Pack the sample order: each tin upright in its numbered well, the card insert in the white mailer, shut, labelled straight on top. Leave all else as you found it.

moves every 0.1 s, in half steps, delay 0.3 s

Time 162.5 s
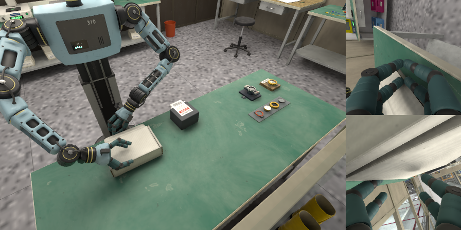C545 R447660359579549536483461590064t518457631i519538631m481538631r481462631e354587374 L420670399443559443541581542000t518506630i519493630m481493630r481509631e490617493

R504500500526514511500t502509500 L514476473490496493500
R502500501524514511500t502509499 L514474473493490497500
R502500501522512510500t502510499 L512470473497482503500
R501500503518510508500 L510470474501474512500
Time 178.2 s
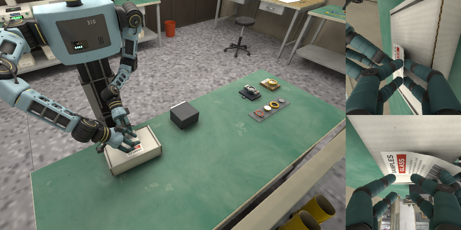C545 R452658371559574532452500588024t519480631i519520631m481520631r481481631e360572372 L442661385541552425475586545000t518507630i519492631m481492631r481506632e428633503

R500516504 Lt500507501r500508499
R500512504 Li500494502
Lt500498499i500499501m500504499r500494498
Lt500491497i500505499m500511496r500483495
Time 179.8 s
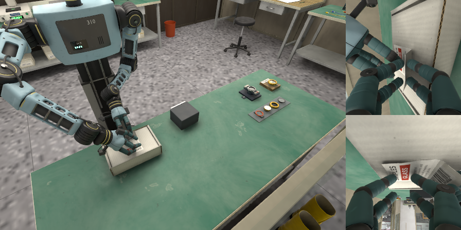C545 R452661371559574531452501588023t518481631i519520631m481520631r481481631e361575373 L442660385541551425475586545006t518514631i519492629m481491629r481514631e428633502

L484494532i500498500
L478490545t500498499m500499500
Rt502494502 L472484553
Ri500496500 L474482550
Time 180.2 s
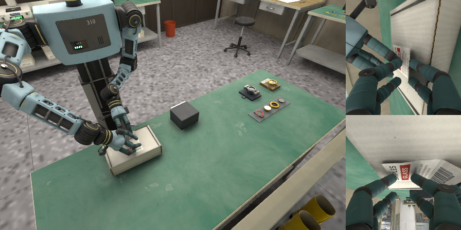C545 R452661371559574532452501588022t518482630i519521631m481520631r481481631e361575373 L441660387542551425475586545012t518517632i519490630m481488630r481517632e427633505

Rt501491503i500494499 Lt500497499
Rt501491503i500494499
Rt501491503i500496499 L499500502r500499499
Rt501490503
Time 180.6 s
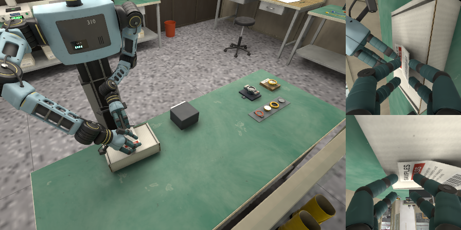C545 R452661372559574532452501588022t519483630i519521631m481520631r481481631e361575373 L437658395541551425475586545011t518515631i519489630m481488630r481516632e426631511

hold
Rt501489503i500499500
Rt501488502
R503494499i500501500
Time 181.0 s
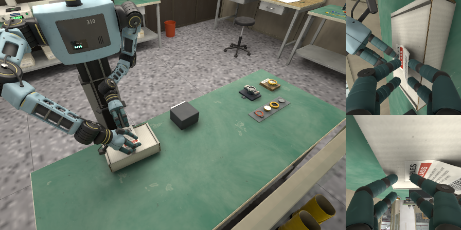C545 R452661372559574532452501588019t518483631i519518631m481520631r481481631e361575373 L436658395541551425475586545011t518515631i519489630m481488630r481515631e425631512

R503466499t502487502
R503452499
R499452502t500501500
R498470505t499507499
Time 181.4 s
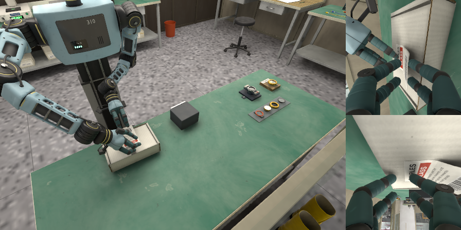C545 R452660372559574532452501588028t519474632i519519631m481520631r481481631e361574373 L436658395541551425475586545011t518515631i519489630m481488630r481515631e425631512

Rt499509499i500501501
Rt499506499
Ri500501500
hold
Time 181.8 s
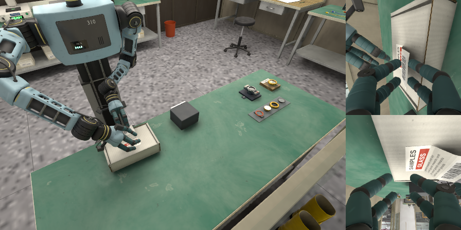C545 R452654372559574532452501588026t519477632i519519631m481520631r481481631e359569372 L436658395541551425475586545011t518515631i519489630m481488630r481515631e425631512

hold
R467498516500498500500 L501500503t500499499i500501500m500501500r500499500
R437500524500496500500 L502502501t500495498i500506498m500506498r500494498
R409502518 Lt500492497i500511496m500511496r500489496
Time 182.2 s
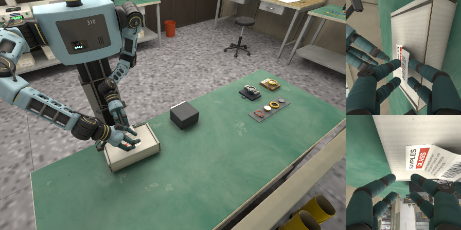C545 R452654372559574532452500588024t519480631i519520631m481520631r481481631e359569372 L436658395541552425475586545011t518515631i519489630m481488630r481515631e425631512

R401504506 L500500500t500492497i500512495m500512495r500488496
R408510494 Lt500494498i500510496m500510496
R427518492 Lt500494498i500509496m500509496r500491497
R452526494 Lt500493497i500512494m500512494r500488495
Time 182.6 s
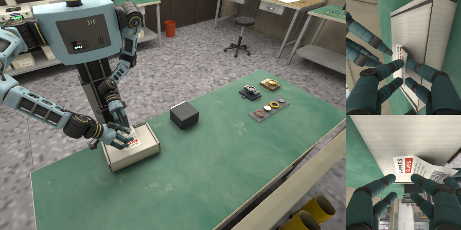C545 R440654374559574533451501587024t519480631i519520631m481520631r481481631e349567370 L437658394541551425475586545000t518509629i519495628m481494628r481508629e426631512

R475532498 Lt500491496i500515492m500514492r500485493
R488532501 L502500501r500486493
R497528503 Lm500514492
R499522502
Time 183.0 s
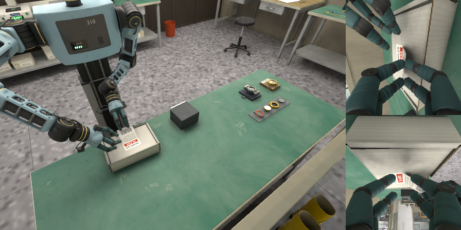C545 R430658372559574533451500587024t519480631i519520631m481520631r481481631e341569370 L437658394541552425475586545000t518508628i519496628m481495628r481507629e426631511

R501518503
hold
hold
hold
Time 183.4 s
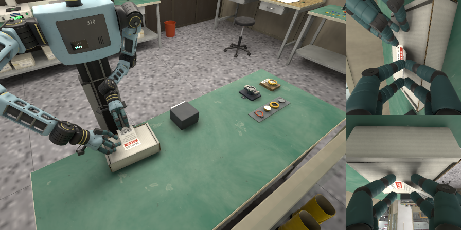C545 R430661372559574533451501587023t518481631i519520631m481520631r481481631e341571370 L437658394541551425475586545000t518508628i519497628m481496628r481507629e426631511

hold
Rt502499501
hold
Rt502498501i500500501 L503500499
hold
Rt502498501 Lt500492497i500515491m500514492r500487494
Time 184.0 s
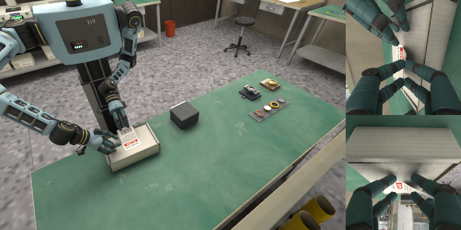C545 R430661372559574532451501587023t518481631i519520631m481520631r481481631e341571370 L437658394541551425475586545000t518508628i519497628m481496628r481507629e426632511

Ri500500501
hold
Rt503498501
Le508504497
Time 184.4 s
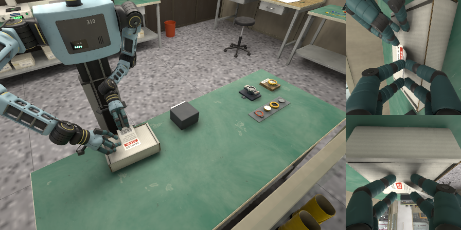C545 R430661372559574532450501587023t518480631i519520631m481520631r481481631e341571370 L437658394541551425475586545000t518508629i519497628m481496628r481507629e426632511

Le534510493
Le564516485
Le585518476
Ri500501500 L504496495507500503500i500517489m500516490r500486493e573514469
Rt502497501 L509486489517500510500t500490495i500519487m500519488r500483491e540510459
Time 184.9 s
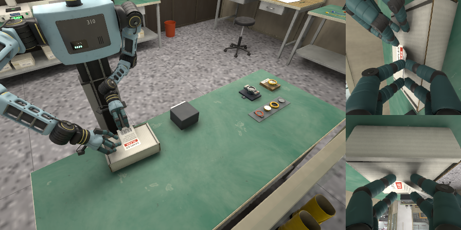C545 R430661372559574532450502587023t519480631i519520632m481520631r481481631e341571370 L437658394541551425475586545000t518508629i519497628m481496628r481507629e430633510

L513476482532500516500t500488494i500522485m500521486r500480490
L515472476540500522500t500487493i500523484m500522485r500479488
Ri500501500 L517470472546500525500e484498414
L517474472546500525500e490494404
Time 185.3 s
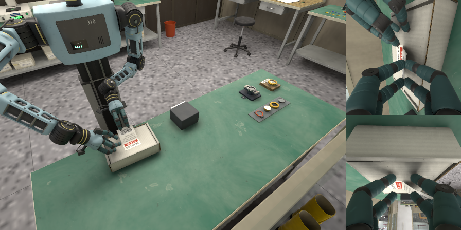C545 R430661372559574532450502587023t519481631i519520631m481520631r481481631e341571370 L437657394540556428472583549000t518508629i519497627m481496628r481507629e439635504

L515476476540502522500e497492409
Rt502497502 L513478482529502517500e504492427
Ri500501500 L509478484e512492448
Ri500501499 L508480488508500506500t500489495i500520487m500519488r500482491e518494464
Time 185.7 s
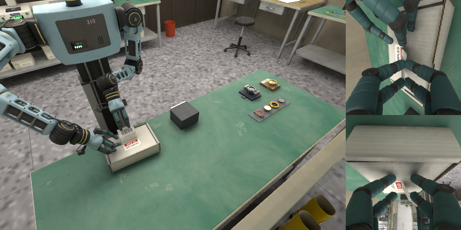C545 R430661372559574532450502587023t519480631i519520631m481520631r481481631e341571370 L440653390532577444462564567000t518508628i519497627m481497627r481507629e437634490

L506482492504500502500t500493497i500515491m500514492r500488495e518496475
Rt502495502i500499500 L505484494
L504486495
Lr500487494
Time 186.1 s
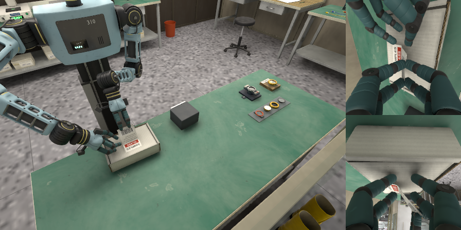C545 R430661372559574532450502587023t519481631i519521631m481520631r481481631e341571370 L441650387526584452459555573000t518508629i519498627m481497627r481507629e439633483

hold
Rt502494502
hold
hold
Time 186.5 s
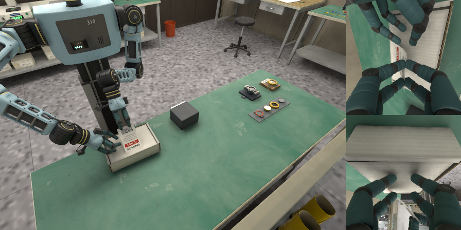C545 R430661372559574532450502587023t519481631i519520631m481520631r481481631e341571370 L441648386526584452459554573000t518509629i519498627m481497627r481508629e440633481

R500494504504502502500t502494501 L504498495487502494500
R502474505504504502500 L506498492477504488500
R508458497 L503508499470504484500
R514450493t500499500 L494520513470502484500
R523458493t499503499 L489532524470500484500t500491496i500516490m500516490r500486493
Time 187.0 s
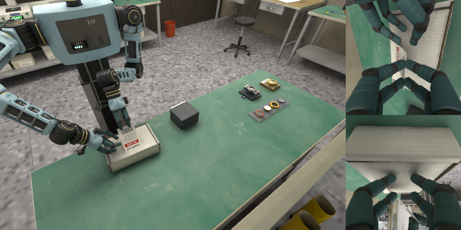C545 R430661373559574532451501587025t519479632i519520631m481520631r481481631e341570370 L442647386527582450460557572000t518509629i519498627m481497627r481508629e441634483

R535470496t498504499 L488538527472500485500t500492497i500515491m500514491r500487494
R548482500t499504499 L487542525472500485500
R559492504 L486544522473502486500t501490495i500518488m500517489r500484492
R569494513 L483548519479502488500t500487493i500521488m500517490r500478487
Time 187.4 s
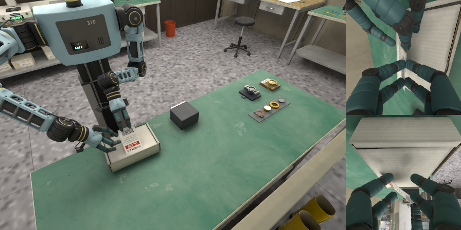C545 R432654371559574532452500588027t520477632i519520631m481520631r481481631e342566370 L441651387534569437467572561000t518509629i519497627m481497627r481508629e443635494

R574494522m500492499e560504507 L477548516484504491500t500485492i500526485m500519488r500475484
R573492528m500488498 L474542510490506493500t499487492i500529483
R499498502500500500500m500485498 L499498502500500500500
R491498500m500484497 L500494500504502502500i500536480
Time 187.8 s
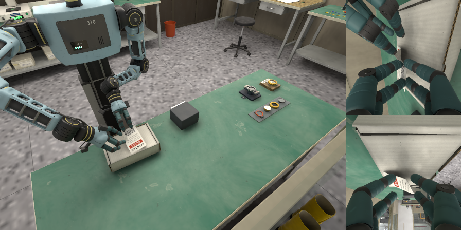C545 R438655371557576533450501586024t519480631i519520631m481530632r481481631e349567370 L443656390542555428472583547002t520506629i519489630m481498626r481508630e445635503

Rm500491498 Lt500497499i500530483m500516491r500475485
Rm500501500 Lt500494498i500529482m500517490r500474483
R499500502m500504501
Rm500505501 L503500503501500498500
